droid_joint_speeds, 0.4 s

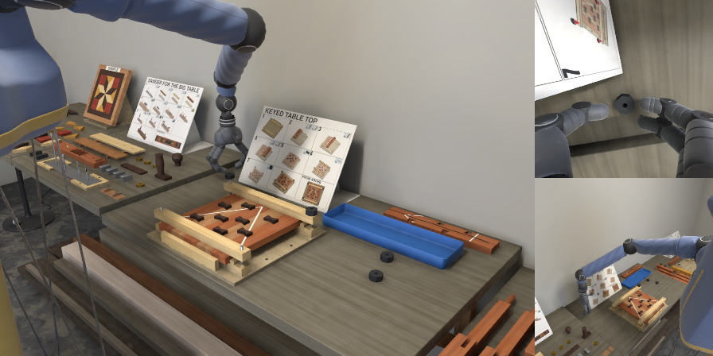R joints 73 27 -105 62 -63 -3 -14, 887 -257 33, 0 0 -100, -77 64 0, 43, tips 0 -34 159, 15 32 160, -15 32 160. Torso joints 900. Base. Camera -776 -992 724, 88 31 -37, 32 -95 -2

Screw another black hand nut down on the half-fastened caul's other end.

[-0.06, -0.04, 0.00, -0.10, 0.04, 0.01, 0.00, 0.72, 0.000, 0.000, 0.000, 0.000, 0.000, 0.000, 0.000, 0.000, 0.000, 0.000, 0.000, 0.000, 0.000]
